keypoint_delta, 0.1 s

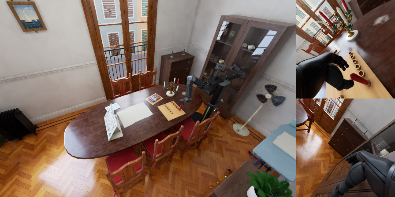R 1538 1154 2126, 0 100 0, -52 0 85, 81, tips 13 -10 103, 18 89 104, 3 90 105, -11 90 102, -24 88 86. L 566 1331 1411, 0 100 0, 53 0 -85, 34, tips 12 -16 104, 20 -62 105, 6 -62 105, -8 -34 56, -18 -33 50. Base. Camera 1497, 2 66 75, 100 -3 0

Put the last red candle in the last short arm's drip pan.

R500500500 L500511500503500497498500504t500500500i500500500m500500500r500500500l500500500 B500500500
